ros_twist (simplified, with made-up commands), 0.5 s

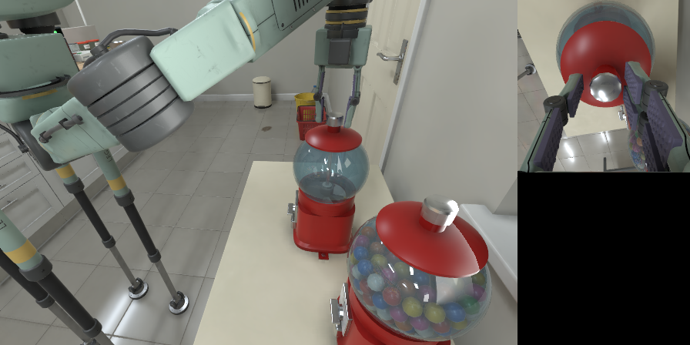R 741 214 330, 0 0 -100, 100 1 0, 42. Base. Camera 786 -268 520, -34 75 -57, 93 37 -6

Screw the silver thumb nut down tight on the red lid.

twist: {linear: {x: 0.002, y: -0.002, z: 0.001}, angular: {x: 0.00, y: 0.00, z: 1.92}}
gripper: {position: 0.042}
cmd_vel: {linear: {x: 0.000, y: 0.000}, angular: {z: 0.000}}
